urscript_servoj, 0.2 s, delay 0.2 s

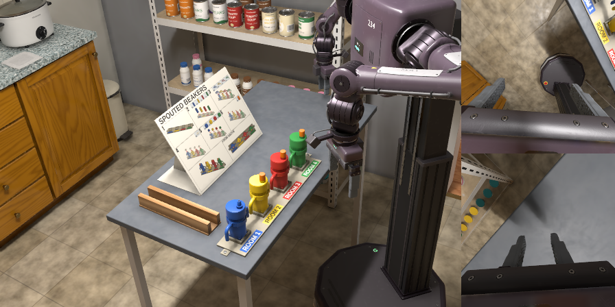R joints 78 133 -136 107 -35 -6 -124, 23 -542 60, 0 0 -100, -2 100 0, 42. L joints 144 75 -143 132 -82 9 141, 340 307 300, 0 0 -100, 0 -100 0, 110. Torso joints 894. Base. Camera 841 1313 1183, -17 -80 -58, -96 26 -8
servoj([1.3640, 2.3156, -2.3668, 1.8622, -0.6149, -0.1036, -2.1610]) # right
rq_move(159) # right
servoj([2.5124, 1.3127, -2.4943, 2.3019, -1.4313, 0.1573, 2.4672]) # left
rq_move(0) # left
set_torso([0.894])
set_base([0.000, 0.000, 0.0000])

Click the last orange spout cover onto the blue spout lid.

servoj([1.3702, 2.3072, -2.3719, 1.8457, -0.6147, -0.0931, -2.1632]) # right
servoj([2.5077, 1.2954, -2.4872, 2.3096, -1.4231, 0.1642, 2.4879]) # left
set_base([0.019, 0.099, -0.0771])
